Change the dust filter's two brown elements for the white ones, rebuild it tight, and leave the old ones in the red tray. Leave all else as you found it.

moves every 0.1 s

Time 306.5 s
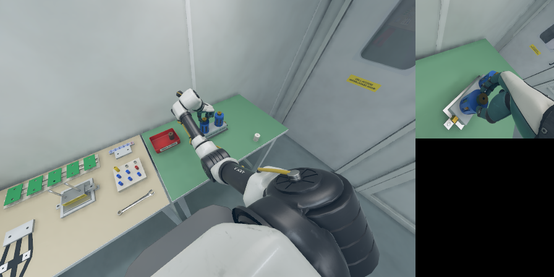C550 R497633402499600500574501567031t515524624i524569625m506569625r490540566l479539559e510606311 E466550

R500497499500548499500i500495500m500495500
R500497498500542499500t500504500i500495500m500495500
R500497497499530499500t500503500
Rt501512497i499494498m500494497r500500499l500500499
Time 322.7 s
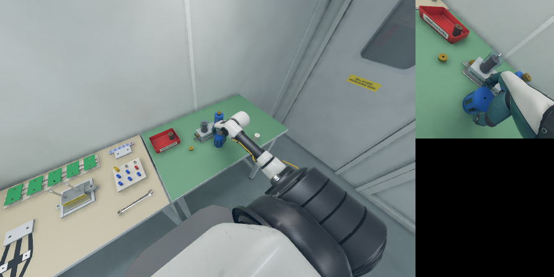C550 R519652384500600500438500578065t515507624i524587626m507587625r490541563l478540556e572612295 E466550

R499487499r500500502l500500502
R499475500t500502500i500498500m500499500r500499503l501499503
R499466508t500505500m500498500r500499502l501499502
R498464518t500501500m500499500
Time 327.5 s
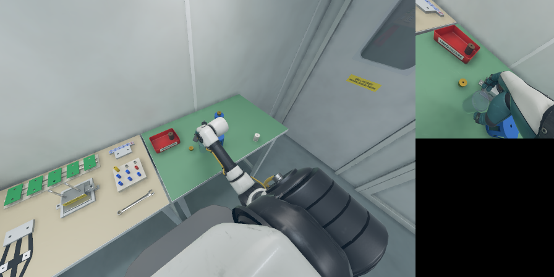C550 R494648373500600501445499583058t515510624i524583625m507583625r490540565l478540557e544625286 E466550

R500474505500523500500t500505500i500496500m500497500l500499502
R500473512499530500500t500506500i500495500m500495500
R500471519500535499500i500495500
R500470524500538499500t500504500i500496500m500495500l501500501
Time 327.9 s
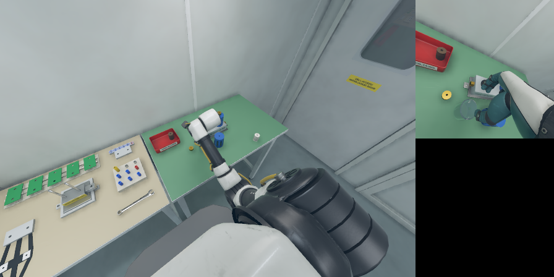C550 R495637379500600500486500599048t515515624i523578625m507579625r490540566l478539559e532624289 E466550

R500472525500538499500t501509499i500495499m500496499r500500499l501500500
R500473527500539499500t500501500i500498500m500498500r499500500
R501475528500538499500t501512498i500494499m499494499r500500499
R501478530500538500500t499497501i500501501m500500501r500500501
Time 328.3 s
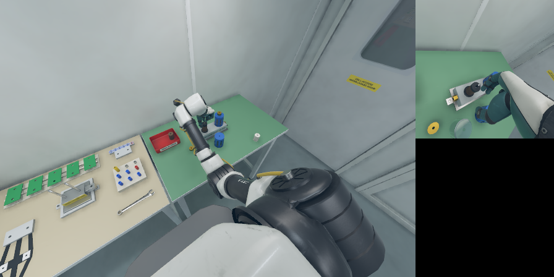C550 R496627391500600500540501592034t516524623i523573625m506573624r490540565l479539559e516616300 E466550

R501484531500538500500
R501497527501537499500
R501511522501535499500i500501500
R500521512500532499500t500499500
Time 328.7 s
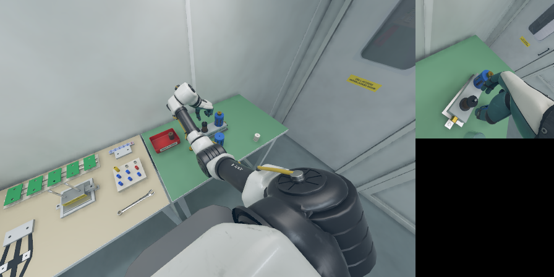C550 R496629401500600500580500560043t515518625i524576626m507576625r490540566l479539559e506602313 E466550

R500524504500529500500
R500524499501526500500
R500521498501523500500t500504500i500496500m500496500
R500516498501516500500t500506500i500494500m500495500
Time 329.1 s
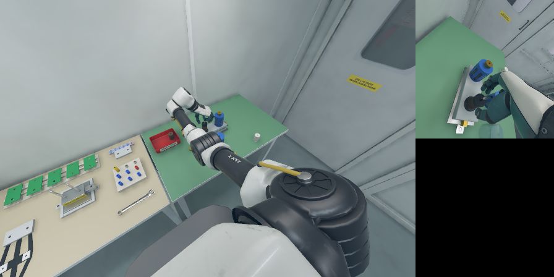C550 R496639402500600500596500527039t515519625i524574626m507574625r490540566l479539559e501592319 E466550

R500512498500508500500m500495500
R500507498500503500500t500505500i500494500m500495500
Rt500505500i500495500m500499500
Rt501503499i500498499m500498499
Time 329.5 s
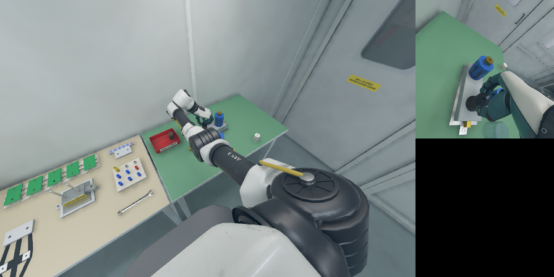C550 R496642402500600500597500523029t515525625i524569626m507570625r490540566l479539559e500589320 E466550

Rt502516496i499492498m499492497r500500498l500501499
Rt503528489i498486495m499485494r500500497l500500497
Rt504538482i497479492m499480491r500500497
Rt504536484i497480493m499481492r500500497l501500497
Rt502527489i498485495m500484494r500500497
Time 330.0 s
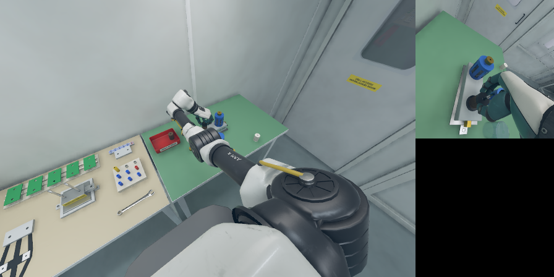C550 R496642402500600500597500523024t516529623i523567625m506569625r490540563l479539556e500589320 E466550

Rt502529488i498484495m500483494r500500497l501501498
Rt502528489i498485495m500484494r500500497l500501498
Rt501520493i499489497m500488496l500500498
R499497498t500516495i499491498m500490497r500501497l500500498
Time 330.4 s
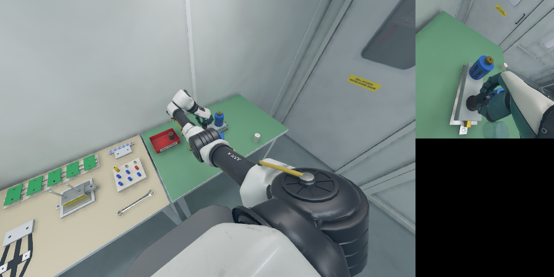C550 R496642402500600500597500523025t516528624i524568625m506569625r490540559l479540553e500589320 E466550

Rt500515496m500491497l500501498
R499497498500495500500t499512497i499493499m499492498
R499497498500483500500t500515496i498491498m499491497r499501499
R500497497500472501500t500517495m500490497r499501499l500501499
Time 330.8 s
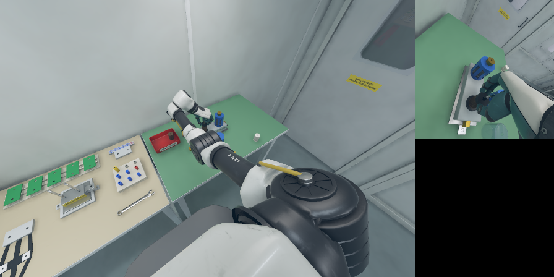C550 R496642402500600500595500532026t516528624i524568625m506569625r490541557l479541552e501593318 E466550

R500497496500467501500t500519494i498490497m500489496
R500498497500460500500t500522492i499488496m500487495r500501499
R500498497500450500500t500525491i498486496m500486495r500502499
R500498497501444500500i498486496
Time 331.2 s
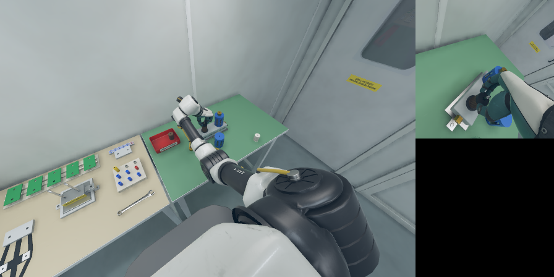C550 R496642401500600499561501579025t516528624i524567625m506569625r490542556l478542551e511608308 E466550

R500498497501441500500t500527490m500485494
R500498498500440500500t500526490
R500498498500440500500t500525491m500486495
R500497498500441501500t500522492i498488496m500487495
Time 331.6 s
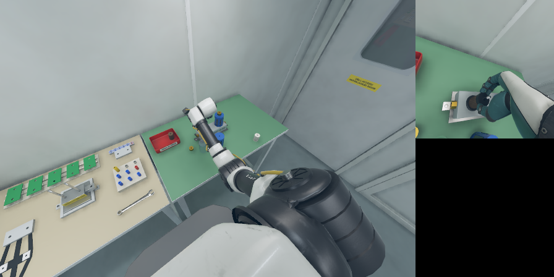C550 R496642401501600500481500598025t515528624i524567625m506569625r490543556l478542551e529615306 E466550

R500498499500444501500t500521493i499489497
R500498499500445501500t501519494i499490497m499489496
R500497499500448501500i499491498
R500497499499449501500
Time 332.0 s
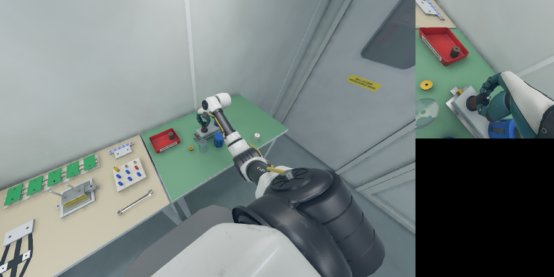C550 R496642401501600500417501556025t514527624i524566625m506569625r490543556l478542551e540608315 E466550

R500497499499455501500t501521493
R499497499500463501500t501522493i498491497
R499497499500468501500
R499497500500469500500t501520493
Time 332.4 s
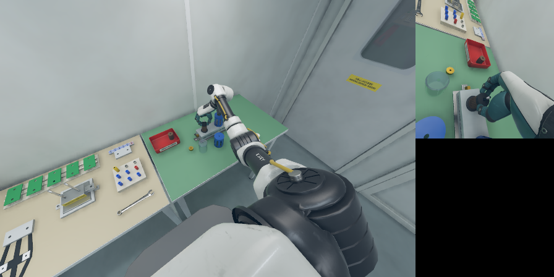C550 R496642401500600500400500502025t515527624i523566625m506568625r490543556l478542551e535596326 E466550

R499497499500478500500t500509498i500496499m500496499
R499497499500492500500t499500500i501500500m500501500
R499497499500509500500t499498500i500503500m500503500
R499498498500523500500t499496500i500505500m500505500
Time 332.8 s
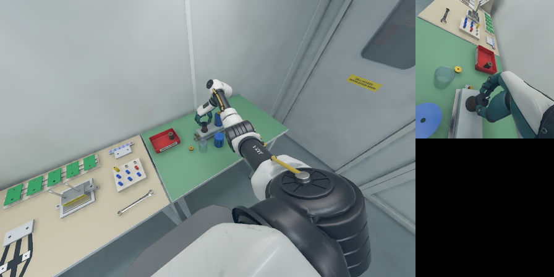C550 R496642401500600500401500488029t516524624i524567625m506569625r490543556l478542551e532591329 E466550

R500498498500530500500
R500498498500533500500m500501500
R500498498500539500500t500499500i500502500
R499499498500545500500t500499500m501500500r500500503l500499501
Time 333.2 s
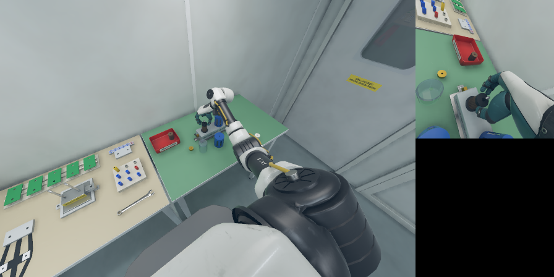C550 R496641401500600500407501535035t515522624i524572625m506572625r490543556l478542551e540604319 E466550

R498499498500551500500t500499500r500499504l500498505
R499498498501553500500t500499500i500501500r500497507l500499504
R499499498501556500500r500498504l501499506
R499499499500557499500r500500502
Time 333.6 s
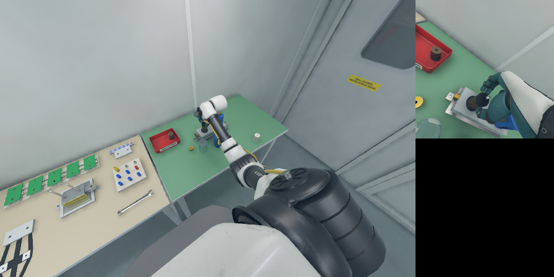C550 R496641401499600500456500590037t515521624i524573625m506573625r490541562l478540556e535614308 E466550

R499499500500558499500r500500502l501499504
R499498500500559499500l500500502
R499499499500560499500r500500502l500500501
R499498499500559498500r500500502
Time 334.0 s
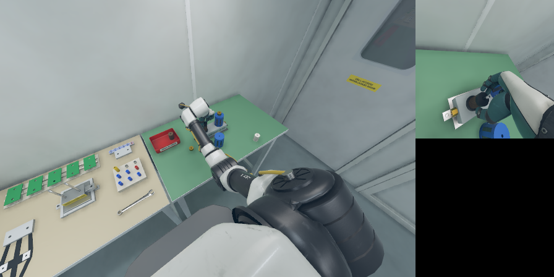C550 R496642402498600500538501592037t515521624i524573625m507573625r490541564l479539559e517612306 E466550

R499498499500557498500t500505500i500496500m500496500r500499502
R500497499500547499500
R500497498499538499500m500501500
R500498498499534499500t500504500i500497500m500502500
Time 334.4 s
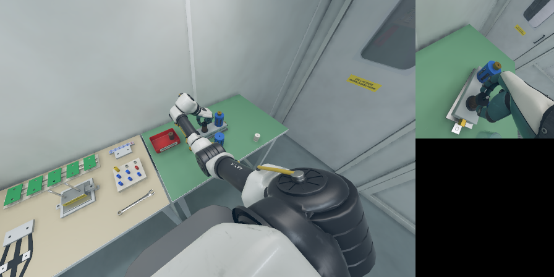C550 R496642402499600500588500547031t514524624i524570625m507571625r490540566l479539559e505599315 E466550

R500497498500527499500t501499500i500497500
R500497498500513500500t502516496i499493499m499491498r500500499l500500499
R500498498500496500500t504534487i497485496m499481494r500500497l500500497
R500498497500480500500i497484495l501500497
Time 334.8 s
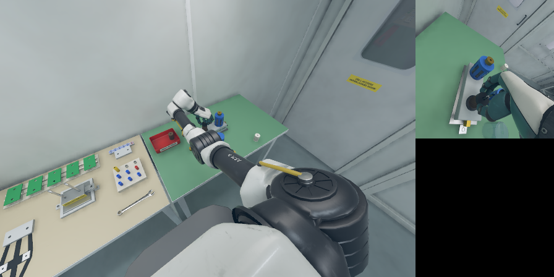C550 R496642402500600500596500527025t515528624i524568625m506569625r490540565l478539558e501592319 E466550

R500498497500469500500t503530488i498485495m500486495r500500497
R500498497500463500500t502531486i498483494m500484494r500500497l501501498
R500498498500453500500t502532485l501501498
R500498498500444500500t502532486r500500497l500500498
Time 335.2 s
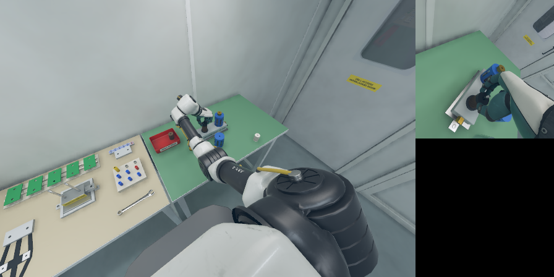C550 R496642402500600500569500572024t516529623i524567625m506569625r490540561l479540555e509607310 E466550

R501498498500440500500t502530487i498485495m500485494r500500497l500500498
R501498498500439500500t501527490i498486496m500486495l500500498
R500498499501439500500t500523492i498488497m500488496r500501497l500501498
R500498499501440500500t500519494i498490498m499490497l500501498
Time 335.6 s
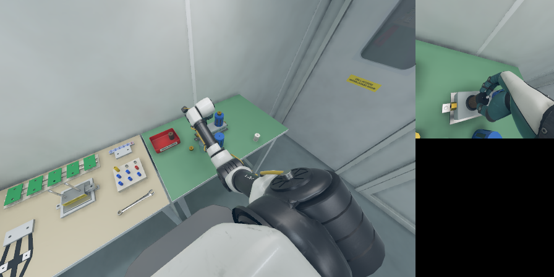C550 R496642402501600500491500600025t516529624i524567625m507569625r490540558l479540553e527615306 E466550

R500498499500443501500t500517494i498492498m499492497
R499498499500445501500t500516495i498493498r500501499l500501499
R499498499500447501500t500515496i499493498m500493498
R499498499500448501500t501523493i499490497m500490497r499502499
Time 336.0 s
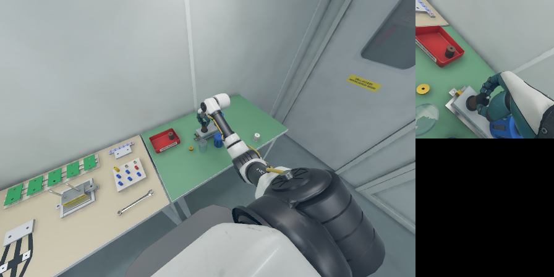C550 R496642401501600500423501563025t515528624i523567625m505569624r490541556l478542551e540609314 E466550

R499497499499451501500t503532487i498486495m500486494
R499497499499459501500m500485494
R499498500500465501500t503534486i498484495m500483494
R499497500500468501500
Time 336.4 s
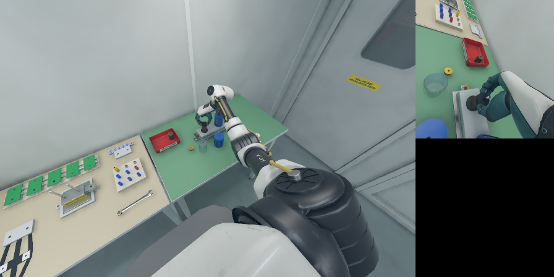C550 R496642401501600500400501507024t515528624i524566624m506568624r490543556l478542551e536597325 E466550

R498497499500473501500t501521493i499490498m500490497
Rt500504499i499499499m500498499
R498498499500502500500t500499500i499502500m500502500
R499498498500518500500t499497500i499504500m500504500
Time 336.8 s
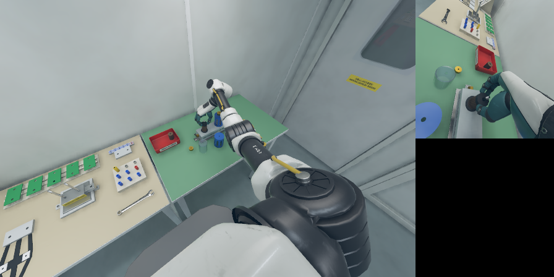C550 R496641401500600500401500486028t516525624i524567624m506569624r490543556l478542551e531590330 E466550

R499498498500528500500t499498500i500504500m500505500
R499498497500533500500i500503500m500502500
R499498498500538500500i500501500
R499499498500545500500i500499500
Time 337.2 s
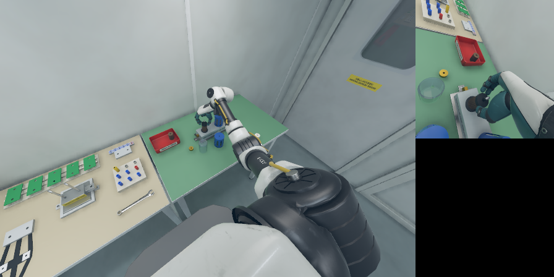C550 R496641401500600500405500531034t515523624i523571625m506572625r490543556l478542551e539603320 E466550

R499499498500549500500t500500499i500499500
R499498498501552500500
R498498499501554500500t500498500i500501500r500500503l500499503
R498498499500557500500i500502500m500501500r500499504
